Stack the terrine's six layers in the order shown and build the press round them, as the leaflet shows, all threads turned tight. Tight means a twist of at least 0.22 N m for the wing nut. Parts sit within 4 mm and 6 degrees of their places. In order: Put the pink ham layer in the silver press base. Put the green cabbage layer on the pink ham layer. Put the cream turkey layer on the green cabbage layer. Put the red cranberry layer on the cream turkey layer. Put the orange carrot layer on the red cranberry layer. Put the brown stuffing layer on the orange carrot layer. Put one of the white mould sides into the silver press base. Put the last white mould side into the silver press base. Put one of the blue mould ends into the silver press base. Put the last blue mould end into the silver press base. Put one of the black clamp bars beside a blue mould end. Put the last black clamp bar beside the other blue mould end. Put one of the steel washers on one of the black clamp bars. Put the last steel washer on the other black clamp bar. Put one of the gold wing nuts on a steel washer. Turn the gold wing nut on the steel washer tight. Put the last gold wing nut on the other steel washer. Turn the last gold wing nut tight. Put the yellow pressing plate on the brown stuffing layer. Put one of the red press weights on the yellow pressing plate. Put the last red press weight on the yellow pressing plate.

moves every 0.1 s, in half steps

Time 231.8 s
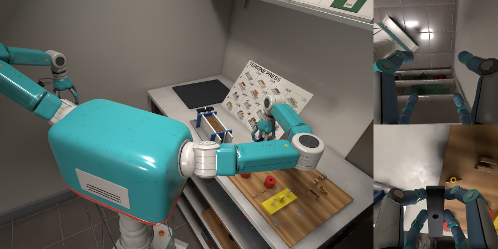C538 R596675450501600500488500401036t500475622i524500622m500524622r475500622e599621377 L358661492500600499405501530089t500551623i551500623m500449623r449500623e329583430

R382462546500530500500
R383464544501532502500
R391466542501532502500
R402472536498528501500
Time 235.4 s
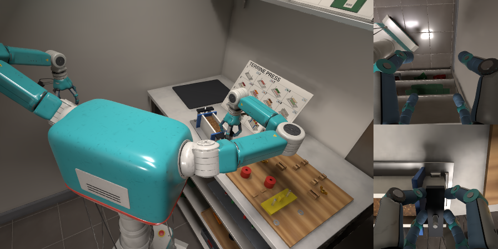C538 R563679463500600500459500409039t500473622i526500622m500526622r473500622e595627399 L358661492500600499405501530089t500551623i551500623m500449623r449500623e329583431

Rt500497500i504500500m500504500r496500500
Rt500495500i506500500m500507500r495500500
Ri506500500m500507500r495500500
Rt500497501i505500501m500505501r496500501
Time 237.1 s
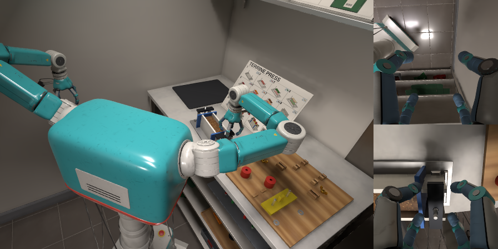C538 R563675463500600500459500409067t500459626i542500625m500540625r458500625e595626399 L358661492500600499405501530089t500551623i551500623m500449623r449500623e329583431

Rt500467500i555500487m500532500r447500489
Rt500475498i547500484m500528497r453500484
Rt500484496
Rt500492497i512500491r487500490
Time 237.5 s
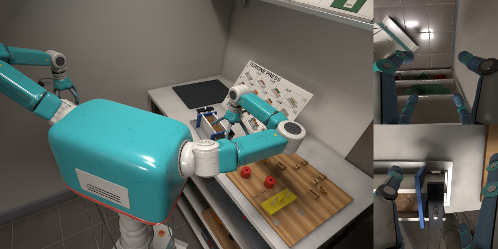C538 R563675463500600500459500409126t500429624i593500612m500571624r407500612e595626399 L358661492500600499405501530089t500551623i551500623m500449623r449500623e329583431

hold
Rt500499499
R504492494t500510500m500493499
R510482484t500513500i501500499m500489499
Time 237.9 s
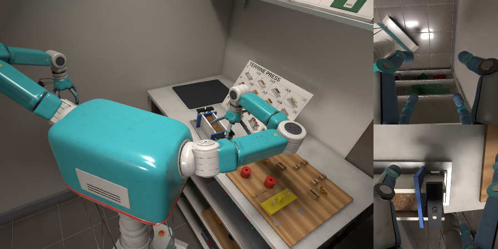C538 R563674463500600500459500409122t500432623i596500609m500568624r404500609e595626398 L358661492500600499405501530089t500551623i551500623m500449623r449500623e329583431

R526482462500496500500t500512500m500489499
R543492435500488500500t500509500m500489500
R558504415500484500500t500506500m500488500
R566510404500482500500t500505500m500488500
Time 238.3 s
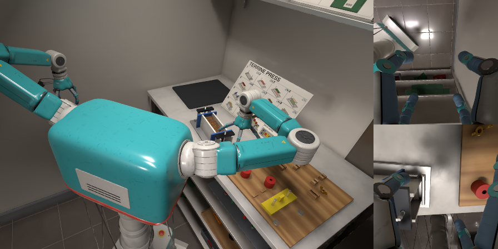C538 R572673451500600500465500406098t500443623i596500608m500555623r404500608e598622384 L358661492500600499405501530089t500551623i551500623m500449623r449500623e329583431

R570510399500482500500t500505500m500488500
R572510398500482500500t500506500m500488497
R570512399500482500500t500507500m500488494
R570512399500482500500t500508500m500487490
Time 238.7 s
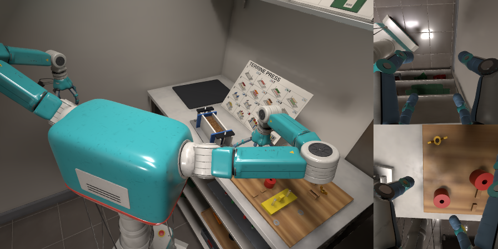C538 R589677426500600500480500402073t500451623i596500608m500538619r404500608e596612358 L358661492500600499405501530089t500551623i551500623m500449623r449500623e329583431

R571512401500482500500t500508499m500488491
R571512401500482500500t500508497m500489494
R572512398499482498500t500509493m500490497e456450439
R572512398499482498500t500511491
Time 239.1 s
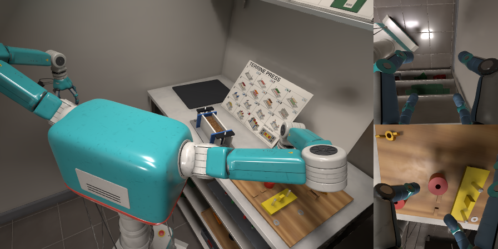C538 R604680404500600500493500400049t500463618i596500608m500525612r404500608e587599342 L358661492500600499405501530089t500551623i551500623m500449623r449500623e329583431

R571512401500482500500t500512491m500494499
R572512398500482500500t500510494
R570516399500482500500t500507497
R567526403500480500500t500505499
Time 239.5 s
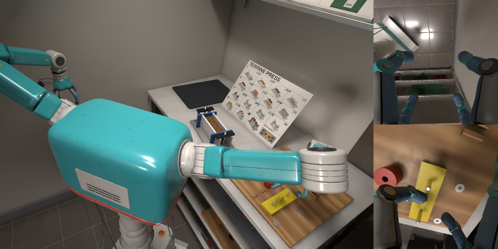C538 R620683383500600501506501400032t500475611i596500608m500521611r404500608e580594335 L358661492500600499405501530089t500551623i551500623m500449623r449500623e328583431

R557544422499482498500t500505500
R537564450t500504500
R517568476
R504556491
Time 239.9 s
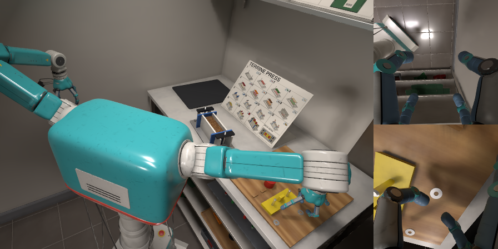C538 R627695373500600500512500401028t500479611i596500608m500521611r404500608e583597337 L358661492500600499405501530089t500551623i551500623m500449623r449500623e328583431

R499534498
hold
R500500500
hold
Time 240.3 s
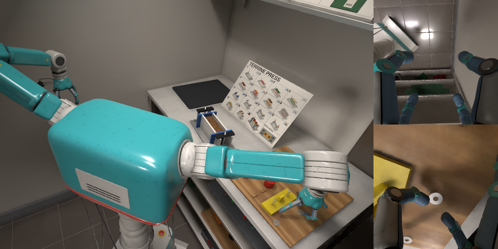C538 R627699373501600500512500401028t500479611i596500608m500521611r404500608e585599338 L358661492500600499405501530089t500551623i551500623m500449623r449500623e329583431

hold
hold
hold
hold
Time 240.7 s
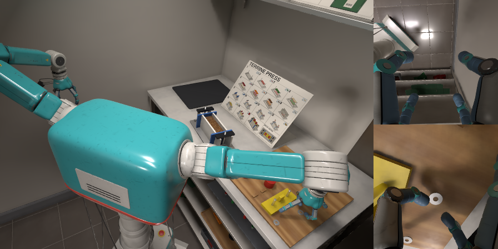C538 R627699373501600500512500401028t500479611i596500608m500521611r404500608e585599338 L358661492500600499405501530089t500551623i551500623m500449623r449500623e329583431

hold
hold
hold
hold
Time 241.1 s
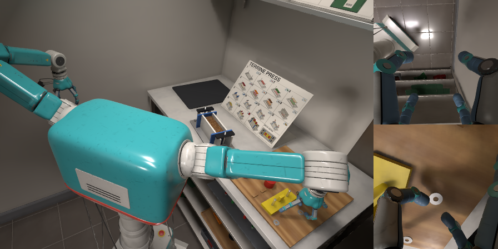C538 R627699373501600500512500401028t500479611i596500608m500521611r404500608e585599338 L358661492500600499405501530089t500551623i551500623m500449623r449500623e329583431

hold
hold
hold
hold
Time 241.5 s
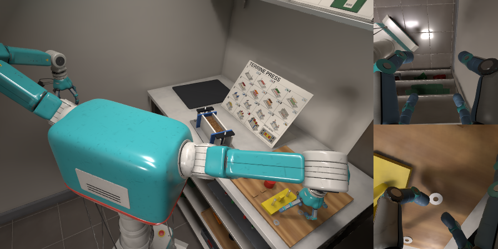C538 R627699373501600500512500401028t500479611i596500608m500521611r404500608e585599338 L358661492500600499405501530089t500551623i551500623m500449623r449500623e329583431

R500508500
R500520500498500501500
R501524497
R499522498
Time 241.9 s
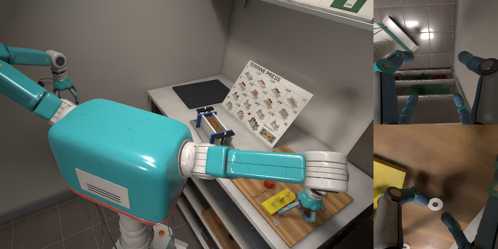C538 R627704373500600499512499401028t500479611i596500608m500521611r404500608e586601339 L358661492500600499405501530089t500551623i551500623m500449623r449500623e329583431

R500512500
hold
hold
hold
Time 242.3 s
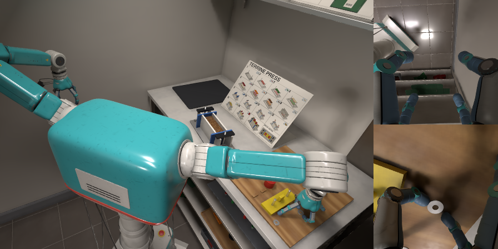C538 R627705373500600499512499401027t500479611i596500608m500521611r404500608e587601340 L358661492500600499405501530089t500551623i551500623m500449623r449500623e329583431

hold
Rt500500501m500500501
hold
R499500498t500503501m500496501
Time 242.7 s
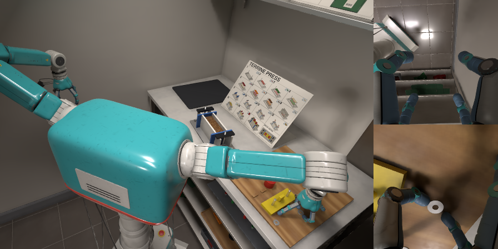C538 R627705373500600499512499401027t500480611i596500608m500520611r404500608e587601340 L358661492500600499405501530089t500551623i551500623m500449623r449500623e329583431

Rt500504500m500495500
Rt500505500m500495500
R500500500t500504500m500495500
Rt500504500m500495500
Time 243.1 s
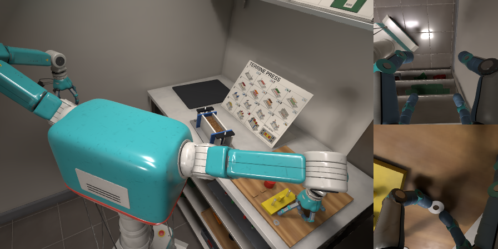C538 R627705373500600499512499401018t500484611i596500608m500516612r404500608e587601340 L358661492500600499405501530089t500551623i551500623m500449623r449500623e329583431

Rt500499499m500499499
R500502500t500502498i498500502m500495497r502500502
Rt500503497i495500504m500494496r504500503
Ri495500504r505500504
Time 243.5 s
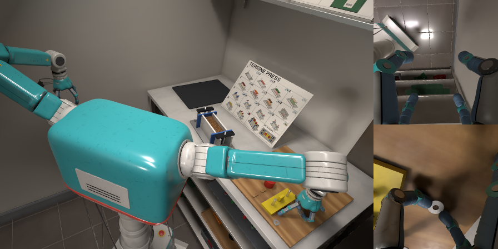C538 R627705373500600499512499401018t500484611i593500611m500516611r406500610e587601340 L358661492500600499405501530089t500551623i551500623m500449623r449500623e329583431

R500498500i495500504r505500504
Ri495500504r505500504
Ri495500504r505500504
hold
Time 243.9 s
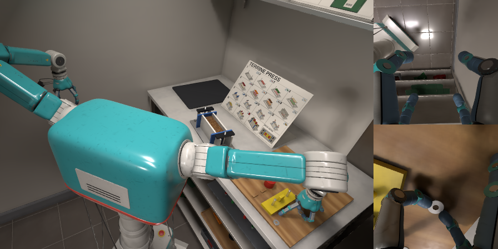C538 R627704373500600499512499401018t500484611i591500613m500516611r409500613e587601340 L358661492500600499405501530089t500551623i551500623m500449623r449500623e329583431

R500496500i495500504r506500504
R500482500
R500466500503502501500i494500504r506500504
R498444501r506500503
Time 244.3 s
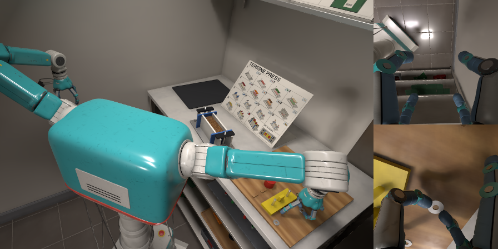C538 R627700373500600500511500401018t500484611i586500617m500516611r415500617e585600339 L358661492500600499405501530089t500551623i551500623m500449623r449500623e329583431

R495430507500500500500i496500502r505500503
R476428537i496500502r505500503
R457436569i496500502
R442452590i496500502
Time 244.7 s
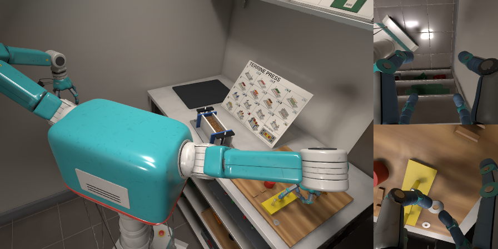C538 R620686383500600500511500401017t500484611i581500619m500515611r420500620e581594336 L358661492500600499405501530089t500551623i551500623m500449623r449500623e329583431

R436468600
R433478606
R434480608
R433480606
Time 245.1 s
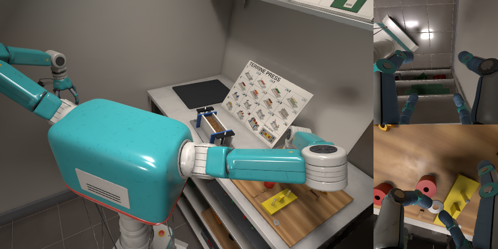C538 R606681406500600500512500401017t500484611i579500620m500515611r421500620e586599341 L358661492500600499405501530089t500551623i551500623m500449623r449500623e329583431

R433480606
R433478606
R433480606
R431480607e535558595
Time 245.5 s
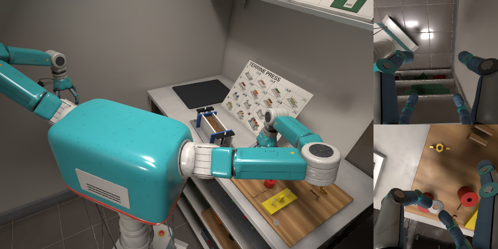C538 R591677430500600500511500401017t500484611i579500620m500515611r421500620e596611356 L358661492500600499405501530089t500551623i551500623m500449623r449500623e329583430

R431480607e524550609
R433478606
R432480604
R432480604
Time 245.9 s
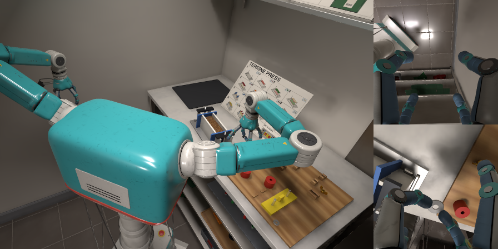C538 R577673453500600500511500401017t500484611i579500620m500515611r421500620e599621381 L358661492500600499405501530089t500551623i551500623m500449623r449500623e329583430

R433480606
R433480606502502499500
R430480605
R432480604
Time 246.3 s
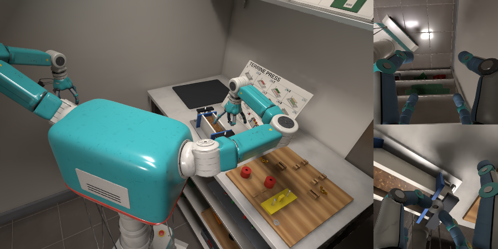C538 R562670476500600500510500401017t500484611i579500620m500515611r421500620e591625407 L358661492500600499405501530089t500551623i551500623m500449623r449500623e329583430

R432478604
R432480604
R432480604
R432482604
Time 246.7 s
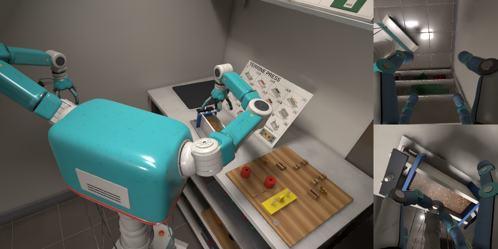C538 R547666499500600500510500401017t500484611i579500620m500515611r421500620e574624430 L358661492500600499405501530089t500551623i551500623m500449623r449500623e329583430

R434490601
R447512581
R465534556
R485542528
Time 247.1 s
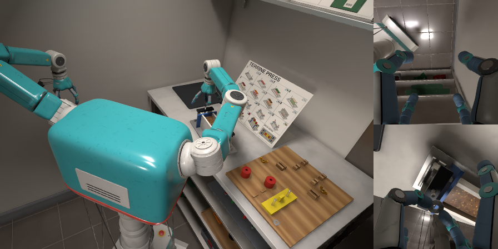C538 R537670515500600500510500401017t500484611i579500620m500515611r421500620e554623444 L358661492500600499405501530089t500551623i551500623m500449623r449500623e329583430

R496536509
R500520500
R501506497
hold
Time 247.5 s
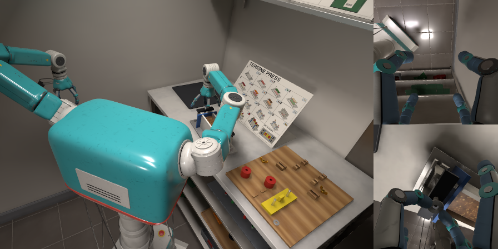C538 R537674515500600501510501401017t500484611i579500620m500515611r421500620e552626445 L358661492500600499405501530089t500551623i551500623m500449623r449500623e329583430

hold
hold
R499500498499500498500
R496502497
R496504497
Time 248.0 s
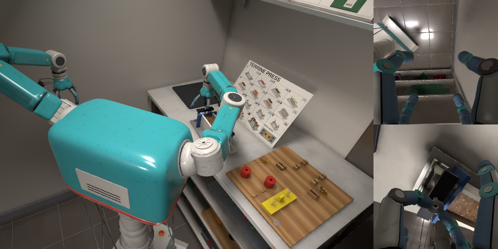C538 R537675515501600500510500401017t500484611i579500620m500515611r421500620e552626445 L358661492500600499405501530089t500551623i551500623m500449623r449500623e329583430

R499504498
R501504497
R499504498
hold
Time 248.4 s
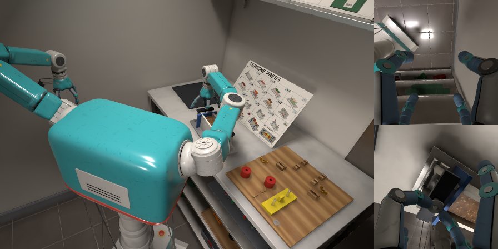C538 R537676515501600500510500401017t500484611i579500620m500515611r421500620e552627445 L358661492500600499405501530089t500551623i551500623m500449623r449500623e329583430

hold
hold
R499504498
R499512498
R501514497
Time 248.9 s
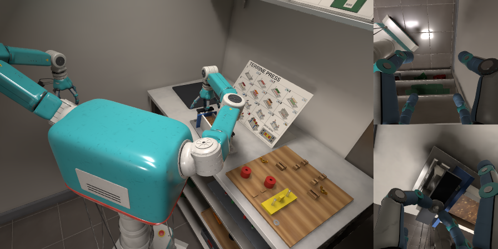C538 R537678515501600500510500401017t500484611i579500620m500515611r421500620e552628445 L358661492500600499405501530089t500551623i551500623m500449623r449500623e329583430

R502512499498500501500
hold
R499500498t500503499m500496498
R499498498t500501500m500499500
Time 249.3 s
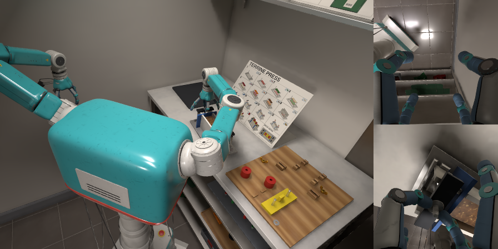C538 R537680515501600500510500401017t500484611i579500620m500515611r421500620e552629445 L358661492500600499405501530089t500551623i551500623m500449623r449500623e329583430

Rt500499500m500501500
Rt500497500m500502500
Rt500496500m500504500
Rt500495500i506500497m500506500r494500497
Rt500495500i510500494r489500494
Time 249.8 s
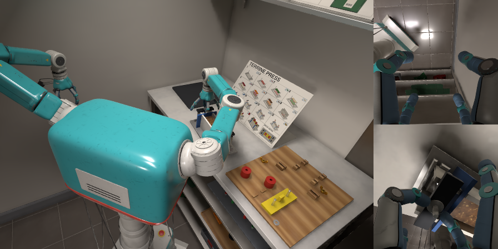C538 R537680515501600500510499401026t500480611i582500619m500519611r418500619e552629445 L358661492500600499405501530089t500551623i551500623m500449623r449500623e329583430

Ri511500493m500504500r489500493
Rt500499500i511500492r491500493
Ri508500494r493500495
R499492498r494500495
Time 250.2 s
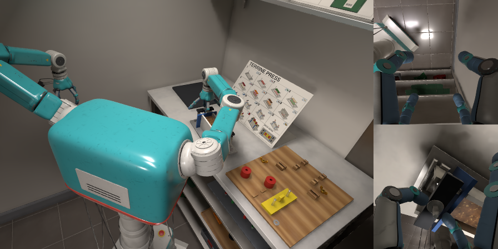C538 R537680515501600500510499401031t500478611i593500611m500522611r408500612e552629445 L358661492500600499405501530089t500551623i551500623m500449623r449500623e329583430

R499474498i503500498
R502454495t500498500m500502500
R513436478502502499500
R526434453500506500500i501500499
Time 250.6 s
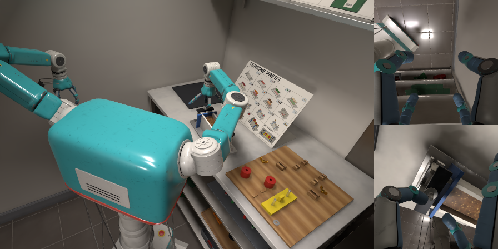C538 R539670512501600500509500400034t500476611i595500610m500523611r404500609e555625443 L358661492500600499405501530089t500551623i551500623m500449623r449500623e329583430

R542458425500512500500
R556490402500518500500
R563508390501520502500
R563514385499520503500
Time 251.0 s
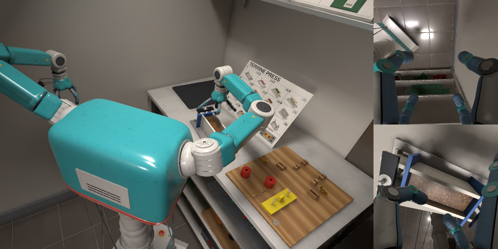C538 R551668491501600501496501400034t500476611i595500610m500524611r404500609e576624428 L358661492500600499405501530089t500551623i551500623m500449623r449500623e328583430

R563516385498520501500
R562516388498518501500
R562516388498518501500
R564516387498518501500
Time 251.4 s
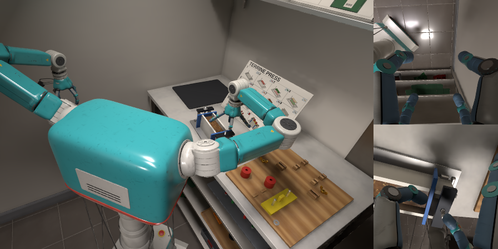C538 R565672467500600500482500402034t500476611i595500610m500524611r404500609e592625404 L358661492500600499405501530089t500551623i551500623m500449623r449500623e329583431

R562514388500520500500
R561514386500520500500
R558516385498520501500
R556516384498522501500
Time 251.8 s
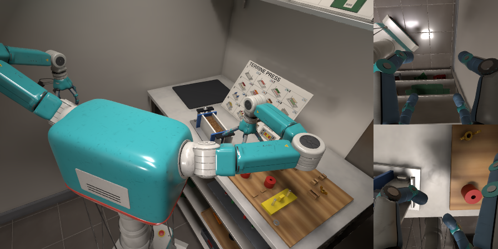C538 R578676442500600500467500406034t500476611i595500610m500524611r404500609e599621377 L358661492500600499405501530089t500551623i551500623m500449623r449500623e329583431

R553516383500522500500
R549516381500522500500
R546516378500520500500
R543514377498516501500
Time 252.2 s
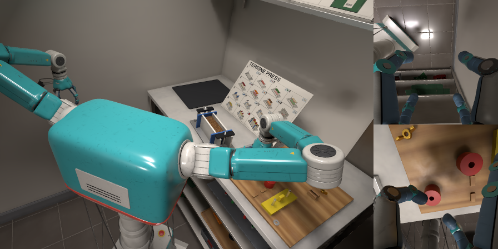C538 R587679419500600500454500411034t500476611i595500610m500524611r404500609e593607350 L358661492500600499405501530089t500551623i551500623m500449623r449500623e329583431

R539514377498516501500
R533516375500516500500e429428431
R526516375500518500500e429440440
R519514374500518500500e430448450
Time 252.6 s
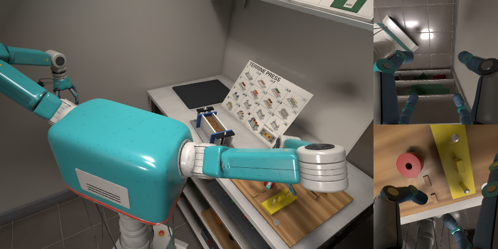C538 R595684389500600500442500419034t500476611i595500610m500524611r404500609e577590334 L358661492500600499405501530089t500551623i551500623m500449623r449500623e328583431

R516518373499520498500e434456462
R516524377500520500500e445468472
R514540399498514501500e475488486
R509556426498510501500
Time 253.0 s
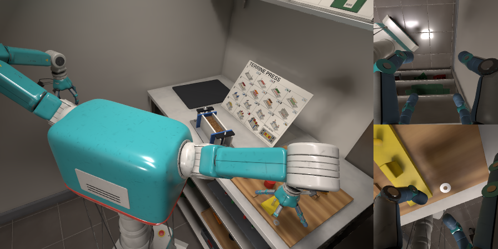C538 R598691365500600500432500426034t500476611i595500610m500524611r404500609e566584328 L358661492500600499405501530089t500551623i551500623m500449623r449500623e329583431

R504558460
R502546486
R500526500
hold
